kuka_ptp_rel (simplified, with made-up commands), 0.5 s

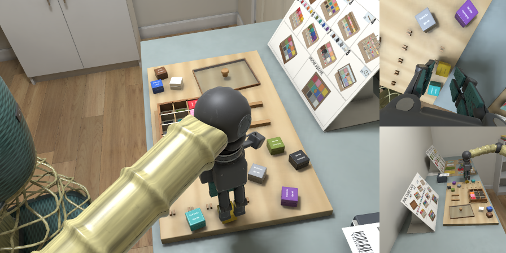R joints 139 74 50 109 104 92 32, 630 -494 82, 0 0 -100, -2 -100 0, 47. Torso joints 443. Camera 498 -866 691, 15 69 -71, 95 -30 -10

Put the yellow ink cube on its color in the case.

PTP_REL {A1 -0.07, A2 0.14, A3 -0.06, A4 -0.05, A5 -0.04, A6 -0.07, A7 -0.66}
